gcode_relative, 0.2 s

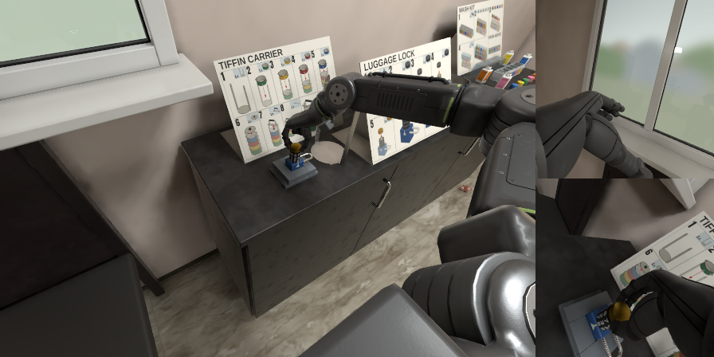R 527 -389 103, -2 -1 -100, 88 47 -2, 23, tips 12 22 104, 20 57 105, 6 58 105, -8 33 53, -18 33 48. L 339 359 528, 80 -39 -46, -57 -75 -34, 81, tips 13 10 103, 18 -89 104, 3 -89 105, -11 -90 102, -24 -88 86. Base. Head -32 46. Camera 120 -42 524, 59 -37 -72, -53 -85 0

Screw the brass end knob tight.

T1 G91 G1 X-0.3 Y0.2 Z-0.5 A-0.1 B0.0 C-21.4 S7.9
T1 M100 (thumb) -0.2 4.4 -1.4
T1 M100 (index) -0.3 -1.7 -0.9
T1 M100 (middle) -0.8 -2.2 -1.1
T1 M100 (ring) -0.1 0.0 -1.3
T1 M100 (little) 0.8 0.1 -1.0
T2 G91 G1 X0.0 Y0.4 Z-0.1
